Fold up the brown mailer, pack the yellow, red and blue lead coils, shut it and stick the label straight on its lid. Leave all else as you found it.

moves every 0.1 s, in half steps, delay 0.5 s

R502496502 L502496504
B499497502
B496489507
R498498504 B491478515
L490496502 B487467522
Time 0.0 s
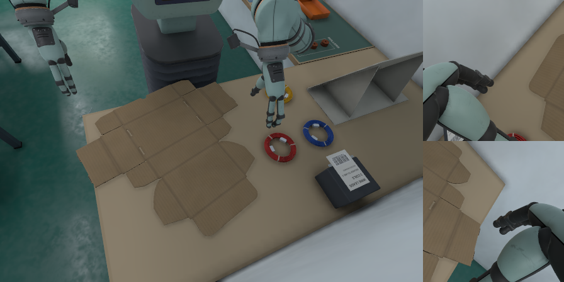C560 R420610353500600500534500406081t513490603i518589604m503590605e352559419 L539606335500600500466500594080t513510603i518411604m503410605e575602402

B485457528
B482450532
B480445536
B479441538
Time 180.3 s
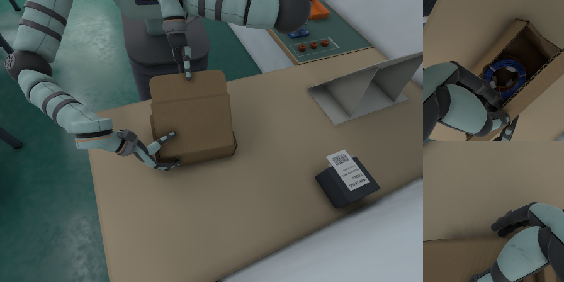C560 R486639321583523551515579440075t513496605i518582605m504584605e390615363 L493613360525514404504401486000t513469604i518457604m503456604e548571379

Rm497492501 L505536481471500492500e442516499
Ri500499500m497496501 L505528481479500494500
Rt499507501i500495501m498496501 L505522481483498495500
Rt499514502i500491501m498494501 L505520483486498496500
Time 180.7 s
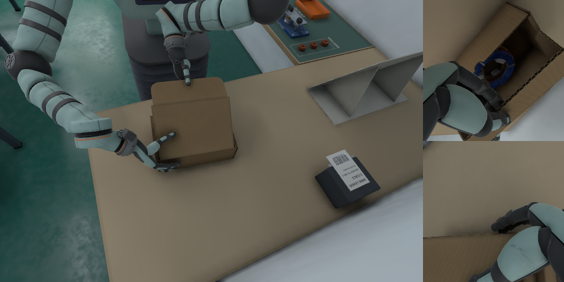C560 R485639320583523551515578440076t513496605i518582605m506587604e390615363 L493620360524480405496402520000t513469604i518458604m503458604e528564377

Rt499517502i500490501m499493501 L505510489
Rt499514501i500492501 Li498509496m501505497
Ri500496500 L502498501500498500500
Rt497505500i500498500
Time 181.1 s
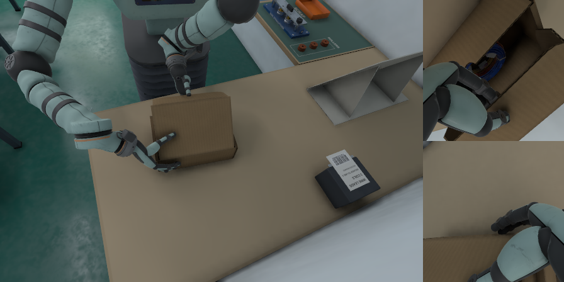C560 R485639320583523551515578440075t514496605i518581606m505586605e390615363 L493627356523461411491408538000t513467603i518456604m503456605e517567377

Rt497502499i500499499
Rt497497499i500502499m498495500 L499498502504500501500t501488496i500508497m500505498
R501498502499498502500t496495499i500504500m498496500 L501504504519502505500t500496499i500503499m500502499
R500498500499498504500t497493499i500505500m498497500 L503508505535502509500t500501500i500499500m500499500
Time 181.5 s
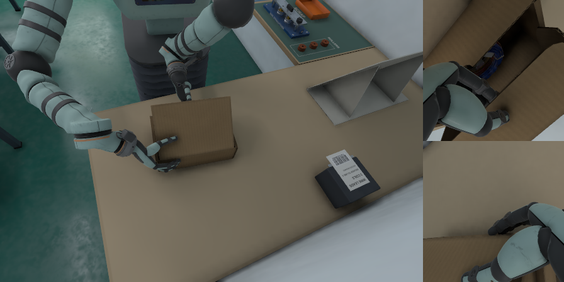C560 R485639320583523551515579440058t516508607i518573607m505585605e390615363 L494628355523457412490410542000t513467603i517456605m504456605e516569377

R502498501497498503500t497493499i500504500 L504510499541502509500i500499500m500498500
R501500504493498502500t498494499i500503499m499498500 L505510495545500510500t501499499i500498500m500497500
R498500506489496501500t499495499m499499500 L503510497555500512500t501498499i500498500m500497500
R498500508487496501500t498496500i500502500 L501506498562500514500t501500499i500495500m500493500
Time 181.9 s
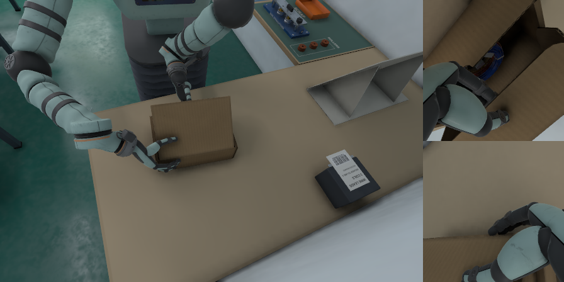C560 R485639320583523551515578440060t515507606i518574606m505585605e390615363 L494629355522463410492407537000t513468604i517455605m504456605e520570377

R502500509487496503500i500502500 L500502500566502516500t501502499i500492499m500490499
R502500509487496503500t497497499 L500498500566502517500t501501499i501491499m500490499
R502500509485496500500 L499496502564500517500t501502499i501495499m500494499
R502502509485494502500t497502500i500498500m500498500 L499496504560500516500t501502499i501499500m500499500
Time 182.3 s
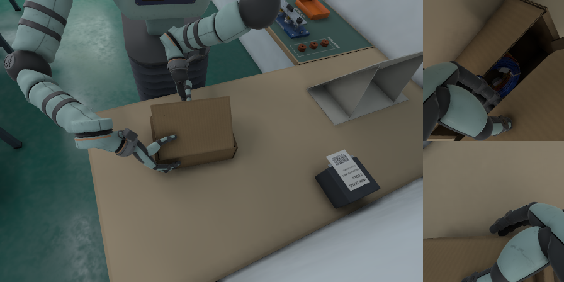C560 R485639320581527551515575436068t515501605i518579606m504584605e390614363 L494633354524497403500400503013t512476605i517451606m504452606e535567377

R499502510482494504500 L498502506552502516500t501502500i500501501m500502500
R501502511481494501500i500497500m500497500 L497508505542502513500
R502502509485496500500t495501500i500499500 L499506502525500509500t500504501
Rt495500500m499498501 L500500500t500504502
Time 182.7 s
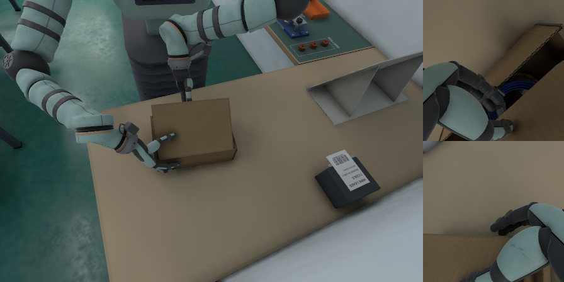C560 R485640321580533550516569429072t517498605i518580606m504584605e389615364 L494635355521545413510411456024t513478604i517443605m504441605e549562380

Ri500501500 Lt499505502
Rt495499499 Lt499506502
hold
R500500506498500501500t495498499i500501500m500499500 L500498500502500501500t499507501
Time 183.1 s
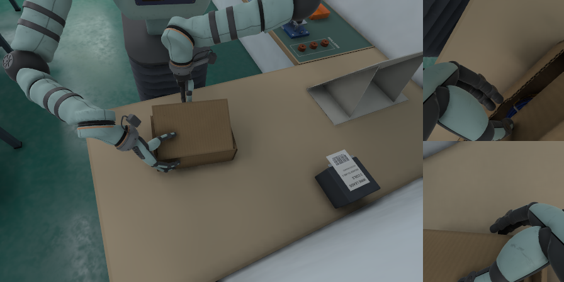C560 R485640322578539549519560422068t518500605i518578606m504583605e388616365 L494638357516570430516429432021t514477603i518443606m504443605e554564382

R500502508491498502500 L499502502510500503500t499507501
R501504511483496502500 L498508506517500505500t499507501
R501506511477494502500 L497512510517500507500
R501506513476496504500 L497512512511500505500
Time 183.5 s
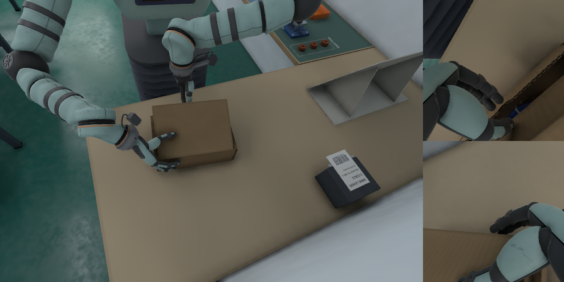C560 R485640322578540549519560422069t518500605i518578606m504584605e388616365 L494638357516570431517429432021t514477604i518444606m504443605e554564382

R501504513481500503500t493498500i500503500 L495498517t498507501
R499504510485502502500 L494480523
R500506508482500504500t492500500i500499500m500499500 L493468525
R502508507478498505500t492499500i500501500 L493462525
